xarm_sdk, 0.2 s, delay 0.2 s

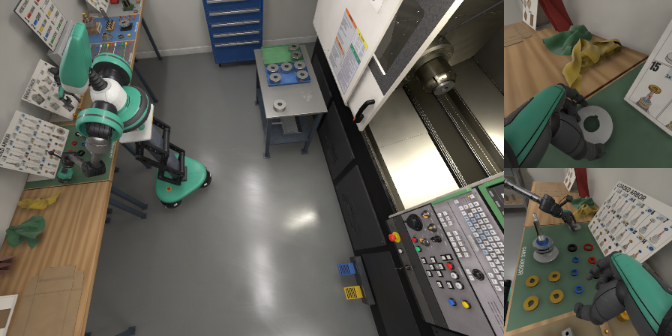R 486 -301 196, -41 29 -86, 58 81 0, 28, tips 15 17 124, 15 77 125, 6 44 74, -10 40 66, -21 39 59. L 576 194 18, 47 -16 -87, -34 -94 -1, 49, tips 15 -3 124, 15 -90 125, 6 -43 74, -10 -40 66, -21 -39 60. Base. Camera -684 943 1361, -4 -43 -90, -99 13 -2
right.set_servo_cartesian([486.4, -301.2, 196.0, -179.8, -30.2, 144.3])
right.set_gripper_position(251)
right.move_thumb(15.3, 16.8, 124.1)
right.move_index(15.3, 76.6, 125.4)
right.move_middle(6.4, 43.6, 74.4)
right.move_ring(-9.9, 40.2, 66.0)
right.move_little(-21.2, 38.8, 59.3)
left.set_servo_cartesian([576.1, 193.9, 17.9, -179.4, -29.8, -20.0])
left.set_gripper_position(430)
left.move_thumb(15.0, -3.3, 124.2)
left.move_index(14.5, -90.4, 125.3)
left.move_middle(6.5, -43.4, 74.1)
left.move_ring(-9.9, -40.2, 66.0)
left.move_little(-21.5, -39.0, 59.7)
base.move(0.0, 0.0, 0.0)

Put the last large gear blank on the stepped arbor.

right.set_servo_cartesian([486.4, -301.1, 196.0, -179.8, -30.2, 144.3])
right.set_gripper_position(250)
right.move_thumb(15.4, 16.6, 124.4)
right.move_index(15.3, 77.1, 125.1)
right.move_middle(6.4, 44.0, 74.4)
right.move_ring(-9.9, 40.2, 65.8)
right.move_little(-21.0, 39.5, 58.9)
left.set_servo_cartesian([576.1, 193.8, 17.4, -179.5, -29.7, -20.0])
left.set_gripper_position(309)
left.move_thumb(15.3, -13.7, 124.6)
left.move_index(15.4, -81.8, 125.9)
left.move_middle(6.5, -43.4, 69.9)
left.move_ring(-9.9, -40.7, 62.5)
left.move_little(-21.0, -39.0, 57.1)
